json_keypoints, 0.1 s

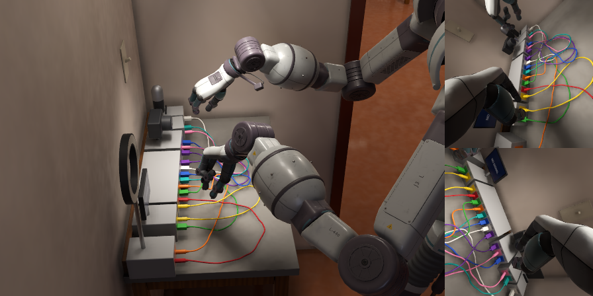R 732 -172 207, 35 -32 -88, 77 63 8, 10, tips 21 36 153, 23 80 155, 9 54 93. L 635 157 144, 27 25 -93, -73 68 -3, 9, tips 21 -37 153, 23 -79 155, 9 -54 93. Base. Camera 327 1274 1084, 19 -80 -57, -98 -21 -4
{"right": {"points": [689.7, -133.5, 312.8, 719.9, -181.6, 206.0, 743.4, -162.5, 208.3], "thumb": [21.3, 36.3, 153.3], "index": [23.1, 80.0, 155.1], "middle": [8.7, 54.2, 93.0]}, "left": {"points": [602.3, 126.8, 255.8, 624.5, 166.9, 144.0, 645.5, 147.3, 144.8], "thumb": [21.0, -37.4, 153.3], "index": [23.3, -78.8, 154.5], "middle": [8.6, -54.2, 92.7]}, "base": [0.0, 0.0, 0.000]}

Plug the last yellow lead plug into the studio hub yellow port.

{"right": {"points": [689.5, -133.2, 313.0, 719.5, -181.4, 206.2, 743.3, -162.0, 208.6], "thumb": [21.4, 37.0, 153.3], "index": [22.7, 80.2, 155.1], "middle": [8.6, 54.2, 93.4]}, "left": {"points": [607.6, 141.6, 275.6, 615.8, 174.6, 159.6, 639.4, 156.9, 159.9], "thumb": [21.2, -37.0, 153.3], "index": [22.8, -78.9, 154.5]}}
